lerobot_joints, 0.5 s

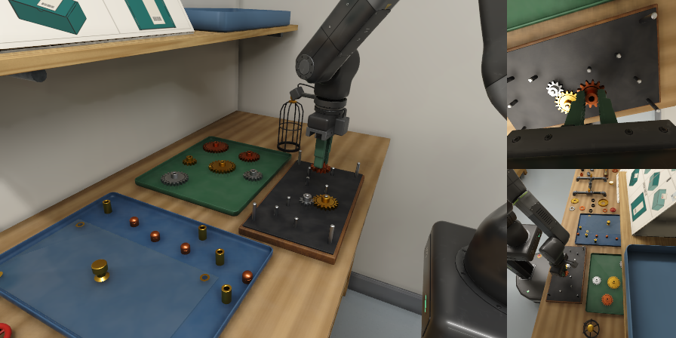R joints 23 38 103 0 38 -14, 417 -225 99, 1 0 -100, -15 -99 0, 18. Torso joints 465. Camera 263 483 428, 38 -81 -45, -90 -44 4
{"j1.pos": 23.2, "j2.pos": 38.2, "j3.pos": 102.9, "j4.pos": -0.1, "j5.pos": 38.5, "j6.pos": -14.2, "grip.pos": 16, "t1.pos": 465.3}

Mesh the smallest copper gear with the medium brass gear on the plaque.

{"j1.pos": 22.7, "j2.pos": 36.9, "j3.pos": 107.4, "j4.pos": -0.3, "j5.pos": 35.6, "j6.pos": -13.5, "grip.pos": 0, "t1.pos": 465.4}
